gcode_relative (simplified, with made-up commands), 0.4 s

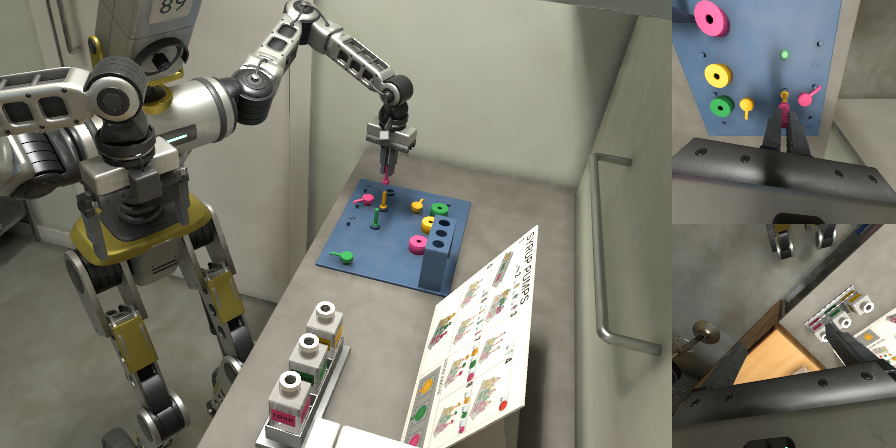R 364 -176 404, 0 0 -100, 0 100 0, 110. L 168 541 135, 0 1 -100, -95 -30 0, 9. Base. Camera 1006 -431 920, -58 55 -60, 67 74 5

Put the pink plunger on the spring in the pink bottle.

T2 G91 G1 X57.4 Y-92.8 Z20.8 A-0.2 B0.1 C-0.5 S5.9
